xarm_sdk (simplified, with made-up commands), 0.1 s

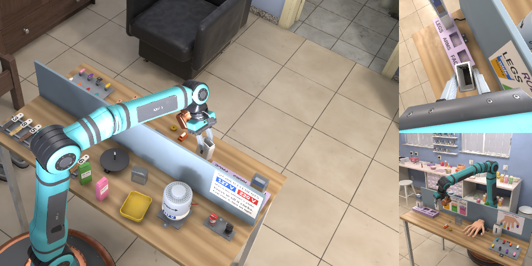R 636 -294 161, -10 -44 -89, -97 23 0, 36. Base. Camera -483 -758 1583, 61 27 -75, 53 -84 13
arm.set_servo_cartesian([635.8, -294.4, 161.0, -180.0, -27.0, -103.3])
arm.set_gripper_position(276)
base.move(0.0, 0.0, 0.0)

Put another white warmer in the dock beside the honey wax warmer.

arm.set_servo_cartesian([630.6, -375.5, 151.6, -179.9, -29.6, -96.9])
arm.set_gripper_position(244)
